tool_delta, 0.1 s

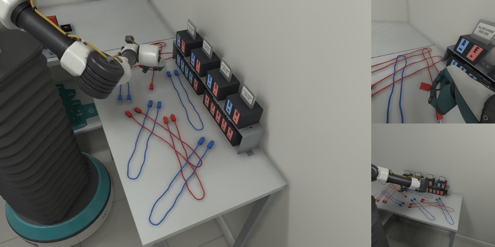R -122 765 984, -35 91 21, 50 0 86, 0, tips 16 38 106, 19 52 108, 7 45 63, -10 43 56, -22 42 50. Base. Camera 825, 4 75 66, 100 -6 0

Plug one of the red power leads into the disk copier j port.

R497503496489501523500t502510495i502489493m500500500r500500500l501499501
